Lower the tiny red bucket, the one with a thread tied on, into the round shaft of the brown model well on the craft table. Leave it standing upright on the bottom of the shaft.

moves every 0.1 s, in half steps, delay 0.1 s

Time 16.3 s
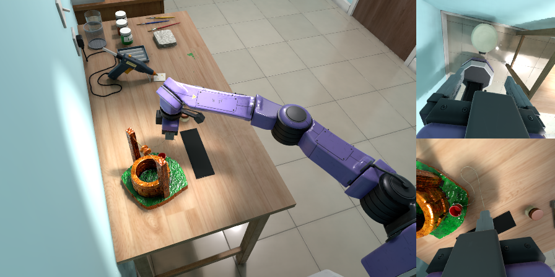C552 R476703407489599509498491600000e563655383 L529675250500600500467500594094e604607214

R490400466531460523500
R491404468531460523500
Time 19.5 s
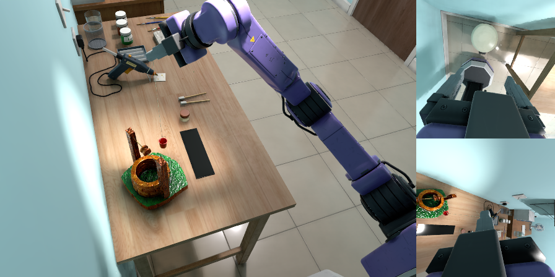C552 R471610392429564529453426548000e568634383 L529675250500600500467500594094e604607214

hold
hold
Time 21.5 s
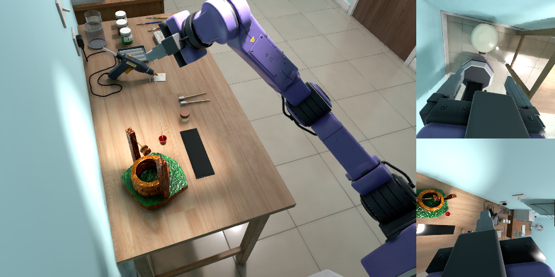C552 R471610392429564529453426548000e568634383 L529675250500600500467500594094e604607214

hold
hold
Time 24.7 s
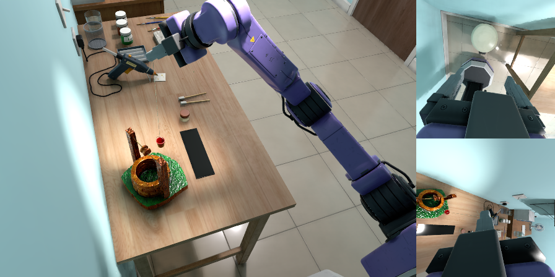C552 R471610392429564529453426548000e568634383 L529675250500600500467500594094e604607214

hold
hold
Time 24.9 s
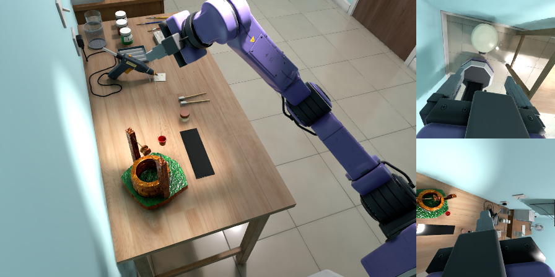C552 R471610392429564529453426548000e568634383 L529675250500600500467500594094e604607214

hold
hold
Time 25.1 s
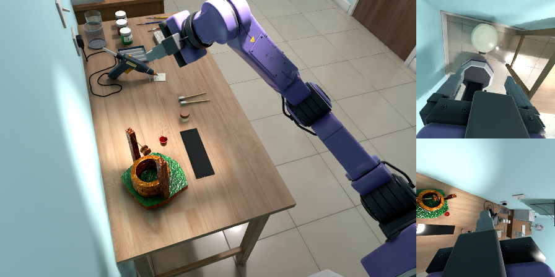C552 R471610392429564529453426548000e568634383 L529675250500600500467500594094e604607214

hold
hold
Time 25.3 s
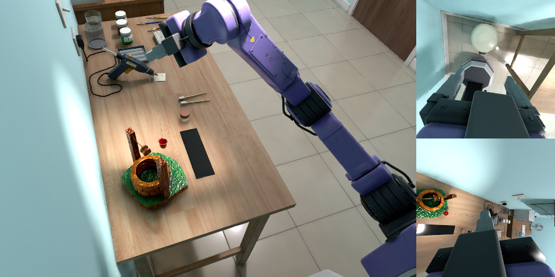C552 R471610392429564529453426548000e568634383 L529675250500600500467500594094e604607214

hold
hold
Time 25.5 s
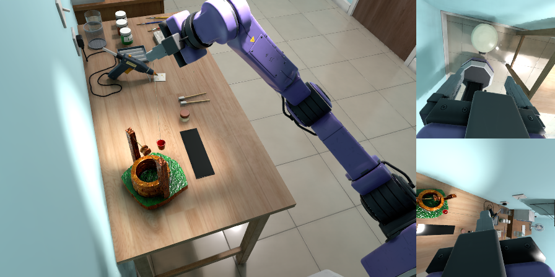C552 R471610392429564529453426548000e568634383 L529675250500600500467500594094e604607214

hold
hold
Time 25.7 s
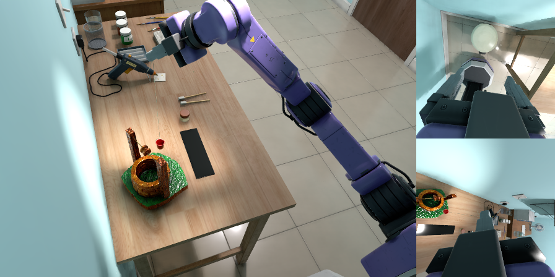C552 R471610392429564529453426548000e568634383 L529675250500600500467500594094e604607214

hold
hold
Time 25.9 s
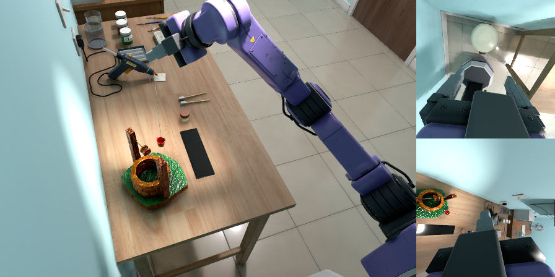C552 R471610392429564529453426548000e568634383 L529675250500600500467500594094e604607214

hold
hold
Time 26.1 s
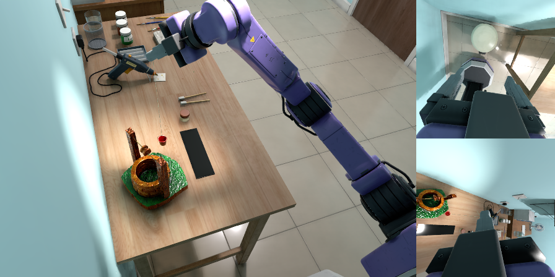C552 R471610392429564529453426548000e568634383 L529675250500600500467500594094e604607214

hold
hold
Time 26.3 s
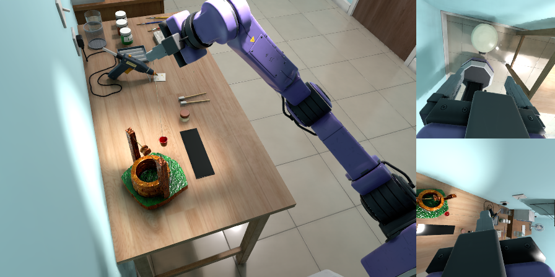C552 R471610392429564529453426548000e568634383 L529675250500600500467500594094e604607214

hold
hold
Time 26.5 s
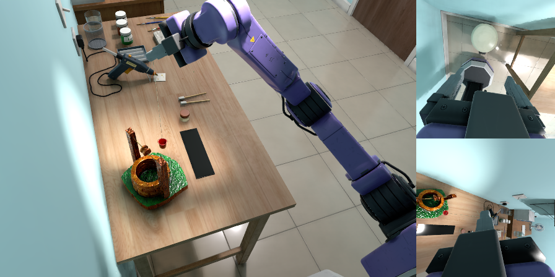C552 R471610392429564529453426548000e568634383 L529675250500600500467500594094e604607214

hold
hold
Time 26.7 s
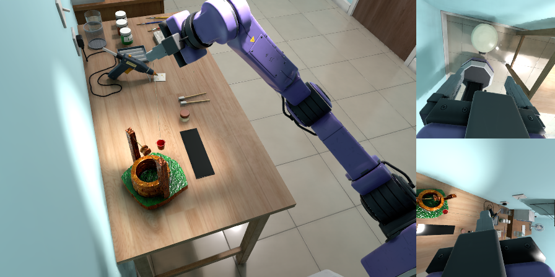C552 R471610392429564529453426548000e568634383 L529675250500600500467500594094e604607214

hold
hold
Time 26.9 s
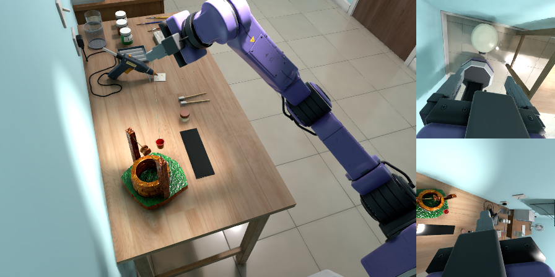C552 R471610392429564529453426548000e568634383 L529675250500600500467500594094e604607214

hold
hold
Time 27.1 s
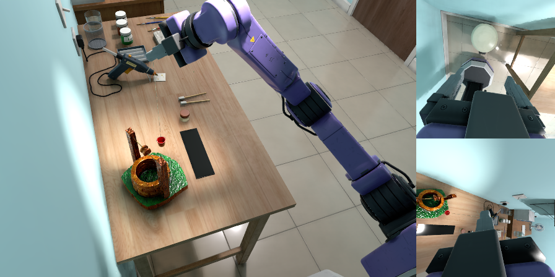C552 R471610392429564529453426548000e568634383 L529675250500600500467500594094e604607214

hold
hold
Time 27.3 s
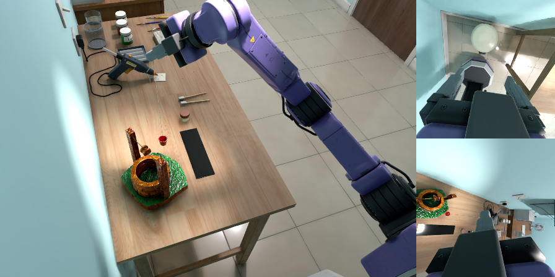C552 R471610392429564529453426548000e568634383 L529675250500600500467500594094e604607214

hold
hold
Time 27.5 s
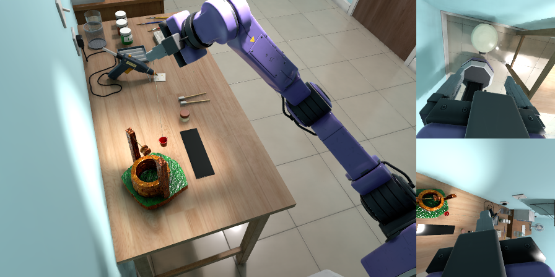C552 R471610392429564529453426548000e568634383 L529675250500600500467500594094e604607214

hold
hold
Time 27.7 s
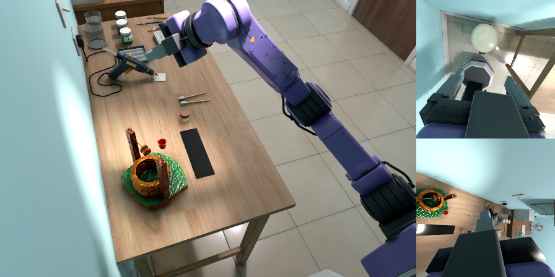C552 R471610392429564529453426548000e568634383 L529675250500600500467500594094e604607214

hold
hold
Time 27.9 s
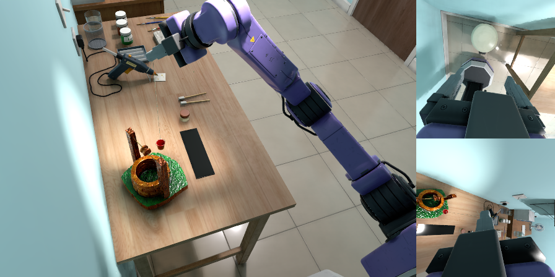C552 R471610392429564529453426548000e568634383 L529675250500600500467500594094e604607214

hold
hold
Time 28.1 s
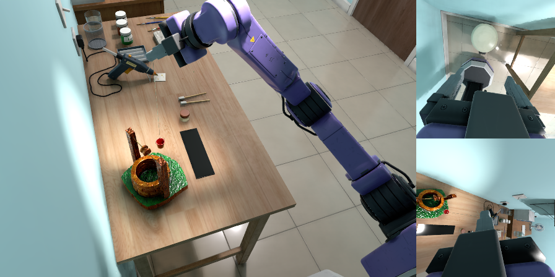C552 R471610392429564529453426548000e568634383 L529675250500600500467500594094e604607214

hold
hold
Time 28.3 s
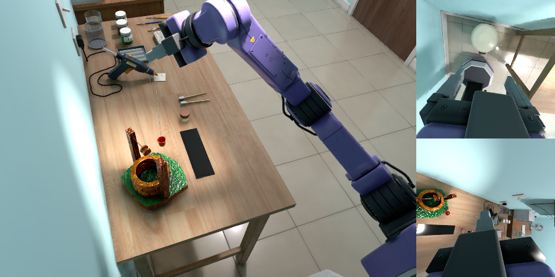C552 R471610392429564529453426548000e568634383 L529675250500600500467500594094e604607214

hold
hold
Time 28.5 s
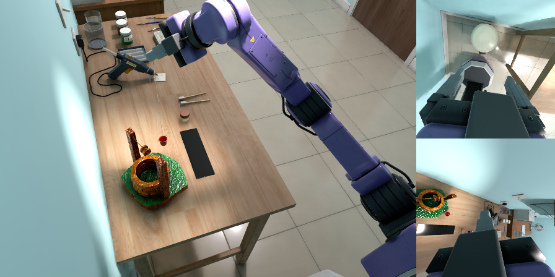C552 R471610392429564529453426548000e568634383 L529675250500600500467500594094e604607214

hold
hold
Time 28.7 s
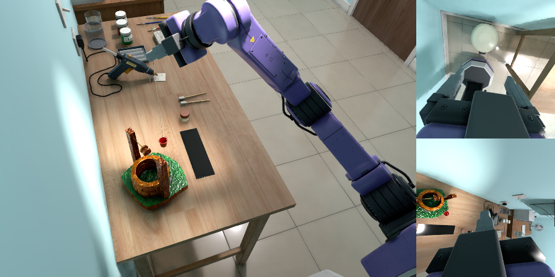C552 R471610392429564529453426548000e568634383 L529675250500600500467500594094e604607214

hold
hold
